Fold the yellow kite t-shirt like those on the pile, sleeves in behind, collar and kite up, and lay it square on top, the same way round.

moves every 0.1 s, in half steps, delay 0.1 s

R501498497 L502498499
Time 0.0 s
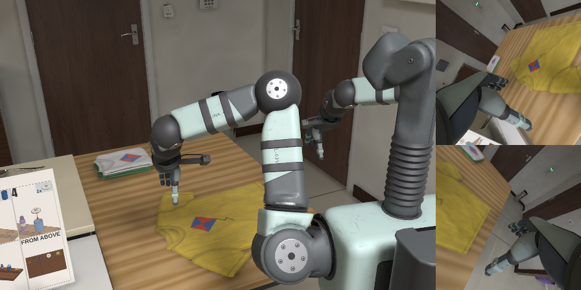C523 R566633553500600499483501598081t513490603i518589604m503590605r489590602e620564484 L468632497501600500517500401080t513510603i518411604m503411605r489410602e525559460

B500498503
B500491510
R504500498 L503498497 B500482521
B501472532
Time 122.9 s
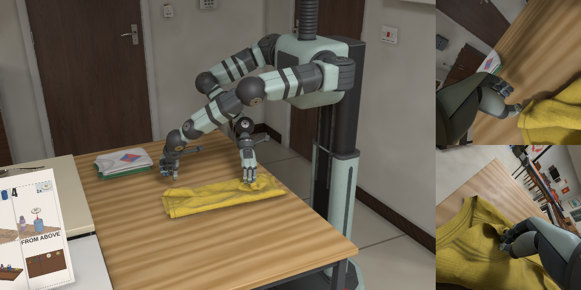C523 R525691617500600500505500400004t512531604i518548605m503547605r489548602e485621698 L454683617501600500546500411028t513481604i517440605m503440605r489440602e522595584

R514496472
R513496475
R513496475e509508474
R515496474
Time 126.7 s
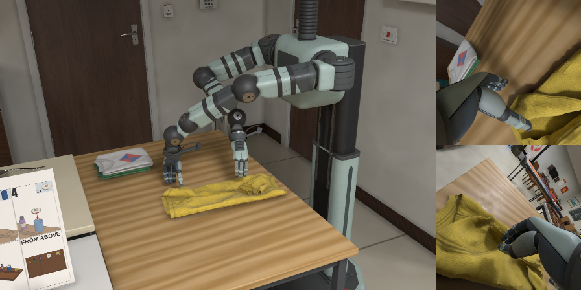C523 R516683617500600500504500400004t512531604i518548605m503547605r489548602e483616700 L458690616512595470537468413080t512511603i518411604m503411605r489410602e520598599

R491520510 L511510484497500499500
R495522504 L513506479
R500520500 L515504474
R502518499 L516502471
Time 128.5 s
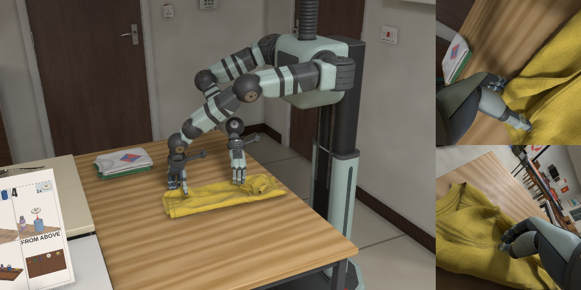C523 R515691617500600500505500400004t512531604i518548605m503547605r489548602e485620701 L463693605513594468536466413080t512511603i518411604m503411605r489410602e520595592

R510498478 L504478489
R512500482 L503476492
R510498483 L503476492
R508500483 L504478489
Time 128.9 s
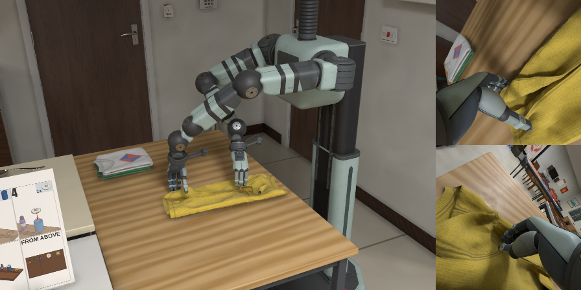C523 R517691613500600499505499400004t512531604i518548605m503547605r489548602e486621697 L463689603513594468536466413080t512511603i518411604m503411605r489410602e521591590

R508498483 L503480488
R510498483 L504484483
R510498483 L504488479
R510498483 L506492478
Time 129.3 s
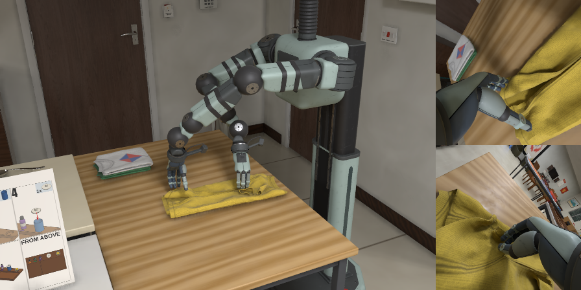C523 R518691609500600499505499400004t512531604i518548605m503547605r489548602e486621693 L463686600513594468536466413080t512511603i518411604m503411605r489410602e521588588

R507498482 L507496477
R507498482 L507498477
R508498483 L507498477
R509498485 L506500478
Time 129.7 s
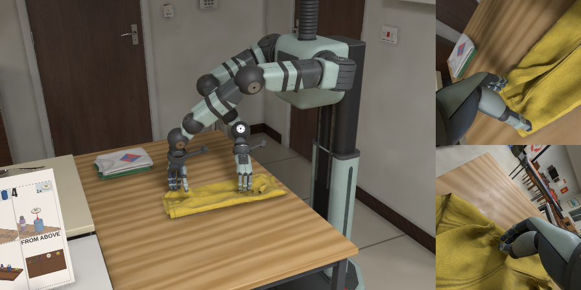C523 R520691605500600500505500400004t512531604i518548605m503547605r489548602e487621689 L464685595513594468536466413080t512511603i518411604m503411605r489410602e522587586

R507498486 L506500478
R506498489e506506489 L506502478
R506498489e506506489 L506504478
R506498489e505504487 L506504478
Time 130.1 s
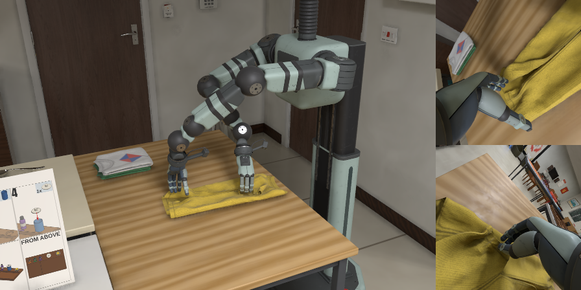C523 R521691602500600499505500400004t512531604i518548605m503547605r489548602e488622686 L465685591513594468536466413080t512511603i518411604m503411605r489410602e522587583

R508498488 L506502478
R508498488 L506500478
R507498486 L506500478
R507496486 L506498478
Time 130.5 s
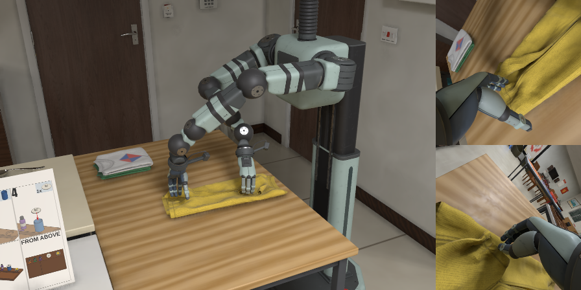C523 R522690599500600500505500400004t512531604i518548605m503547605r489548602e489622683 L465686585513594468536466413080t512511603i518411604m503411605r489410602e523589581

R507494486 L508496479
R507494486 L507496482
R506494489 L506496484
R505494491 L504496489
